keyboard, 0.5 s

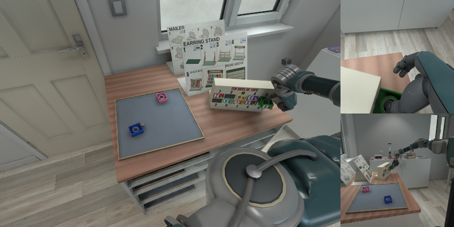R 496 502 520, -9 91 41, 96 19 -22, 55, tips 15 12 124, 23 82 126, 6 82 125, -10 40 66, -22 39 60. Base. Head -50 48. Camera 1421, 0 74 67, 100 0 0

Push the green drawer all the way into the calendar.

> a24 r25 s16 i1 q1 l2 x1
